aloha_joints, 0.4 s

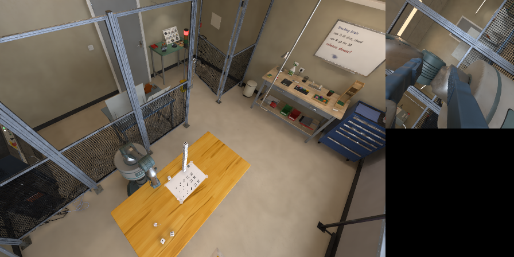R joints -1 51 126 13 105 73, 193 56 413, -95 20 22, -15 33 -93, 57. Torso joints 381. Base. Camera 959 -202 1926, -38 48 -79, 72 69 8
[-0.014, 0.891, 2.207, 0.225, 1.836, 1.281, 0.63, 0.381, 0.000, 0.000, 0.000]

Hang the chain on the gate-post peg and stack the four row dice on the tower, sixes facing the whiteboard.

[0.001, 0.954, 2.207, 0.492, 1.762, 1.501, 0.63, 0.381, 0.000, 0.000, 0.000]
